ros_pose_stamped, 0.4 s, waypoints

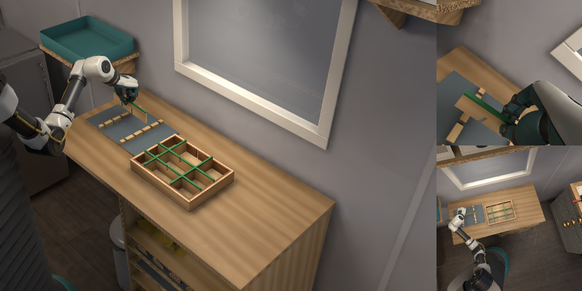R 565 -311 968, 4 -3 -100, 86 -51 5, 1, tips 15 39 125, 24 55 125, 7 55 126, -10 41 57, -22 41 52. Base. Camera -854 -978 1974, 77 17 -62, 24 -97 3
pose: {position: {x: 0.5651, y: -0.3115, z: 0.9679}, orientation: {x: 0.868, y: 0.495, z: 0.010, w: 0.021}}
gripper: {position: 0.0009}
thumb: {thumb_x: 0.0148, thumb_y: 0.0389, thumb_z: 0.1246}
index: {index_x: 0.0236, index_y: 0.0549, index_z: 0.1252}
middle: {middle_x: 0.0072, middle_y: 0.0547, middle_z: 0.1258}
ring: {ring_x: -0.0097, ring_y: 0.0408, ring_z: 0.0572}
little: {little_x: -0.0215, little_y: 0.0409, little_z: 0.0524}
base: {forward: 0.0000, left: 0.0000, turn_left: 0.000}

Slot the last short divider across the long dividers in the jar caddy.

pose: {position: {x: 0.5605, y: -0.3193, z: 0.9688}, orientation: {x: 0.855, y: 0.518, z: 0.010, w: 0.019}}
gripper: {position: 0.0000}
thumb: {thumb_x: 0.0168, thumb_y: 0.0551, thumb_z: 0.1188}
index: {index_x: 0.0220, index_y: 0.0474, index_z: 0.1222}
middle: {middle_x: 0.0054, middle_y: 0.0450, middle_z: 0.1209}
ring: {ring_x: -0.0106, ring_y: 0.0424, ring_z: 0.0556}
little: {little_x: -0.0215, little_y: 0.0418, little_z: 0.0506}
base: {forward: 0.0000, left: -0.0001, turn_left: 0.000}
